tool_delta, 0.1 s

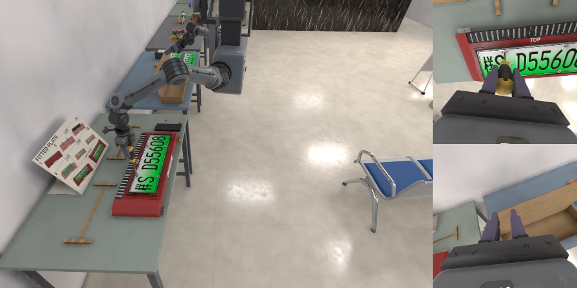R -366 694 1864, -82 53 23, 27 0 96, 26. L -434 850 912, 1 100 0, 29 0 96, 31. Base. Camera 1100, 1 66 76, 100 -1 0

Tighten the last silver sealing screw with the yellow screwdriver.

R500500500500500500500 L499499500500500442491 B500500500
